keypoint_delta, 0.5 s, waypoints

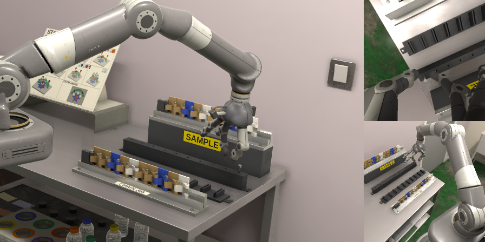R 204 641 1810, -6 100 7, -47 -9 88, 24, tips 0 -25 176, 30 124 157, 0 23 178, -30 124 157. Base. Camera 775, 2 29 96, 100 -8 0

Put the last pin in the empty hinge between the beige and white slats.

R538534536506500506493502486t500500500i500500500m500501500r500500500 B500500500
